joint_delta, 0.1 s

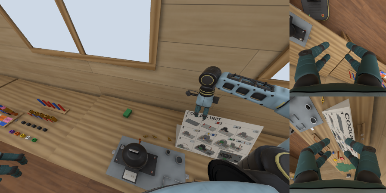R joints 80 90 -82 121 87 -102 84, 333 -409 330, -20 -15 -97, 61 -79 0, 35, tips 19 -26 131, 19 26 131, -19 25 131, -19 -25 131. L joints 66 108 -67 129 97 -86 -68, 308 411 353, -2 -2 -100, 0 100 -2, 40, tips 18 28 131, 19 -28 131, -19 -28 131, -19 28 131. Torso joints 921. Base. Camera 130 -23 773, 67 -20 -72, -28 -96 0

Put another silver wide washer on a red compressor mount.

R500500500501500500501499t500501500i500500500m500500500r500500500 L500501500500500501499501t500500500i500500500m500500500r500500500 B486447500
